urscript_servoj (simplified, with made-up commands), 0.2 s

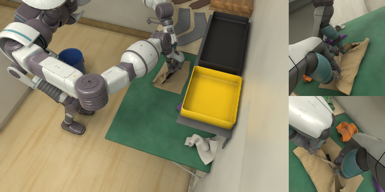R joints 133 22 -99 96 74 -67 56, 771 105 860, -17 -6 -98, 91 39 -18, 0, tips 20 53 153, 28 66 156, 6 61 155. L joints 124 66 -92 113 93 -36 -7, 738 196 868, 15 -19 -97, -61 75 -24, 0, tips 14 -51 152, 25 -65 155, 9 -55 79. Torso joints 283. Base. Camera 931 -805 1918, -19 53 -83, 95 32 -1
right: servoj([2.3300, 0.3820, -1.7208, 1.6787, 1.3001, -1.1670, 0.9825])
right: rq_move(255)
right: set_thumb([0.020, 0.053, 0.153])
right: set_index([0.028, 0.066, 0.156])
right: set_middle([0.006, 0.061, 0.155])
left: servoj([2.1698, 1.1573, -1.6114, 1.9734, 1.6309, -0.6261, -0.1215])
left: rq_move(255)
left: set_thumb([0.014, -0.051, 0.152])
left: set_index([0.025, -0.065, 0.155])
left: set_middle([0.009, -0.055, 0.079])
set_torso([0.283])
set_base([0.000, 0.000, 0.0000])

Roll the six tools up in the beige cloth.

right: servoj([2.3184, 0.3288, -1.7207, 1.5398, 1.4395, -1.2287, 0.8632])
right: set_thumb([0.025, 0.077, 0.143])
right: set_index([0.029, 0.046, 0.148])
right: set_middle([0.007, 0.053, 0.150])
left: servoj([2.1639, 1.1443, -1.6215, 1.9296, 1.7010, -0.6074, -0.2235])
left: set_thumb([0.024, -0.073, 0.144])
left: set_index([0.030, -0.040, 0.145])
left: set_middle([0.009, -0.056, 0.079])
set_torso([0.284])
set_base([0.000, 0.000, 0.0002])
